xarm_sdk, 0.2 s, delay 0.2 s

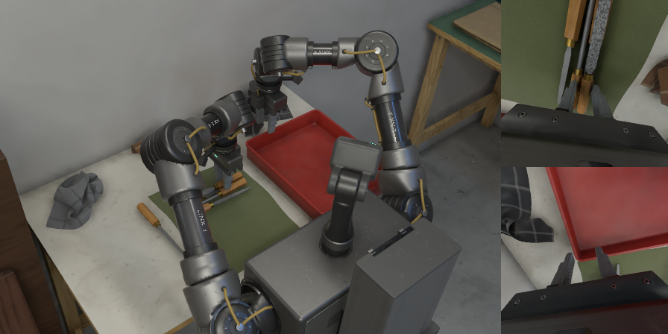R 534 -211 122, 0 0 -100, -100 2 0, 40. L 493 -36 34, 0 0 -100, 100 -2 0, 28. Base. Camera -457 659 1212, 56 -46 -69, -61 -79 3
right.set_servo_cartesian([533.7, -211.3, 121.6, -179.9, 0.2, -91.1])
right.set_gripper_position(312)
left.set_servo_cartesian([492.6, -36.5, 34.1, -180.0, 0.0, 88.9])
left.set_gripper_position(220)
base.move(0.0, 0.0, 0.0)

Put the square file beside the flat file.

left.set_servo_cartesian([492.5, -27.0, 65.1, -179.9, -0.1, 86.9])
base.move(0.1, 0.0, 0.0)
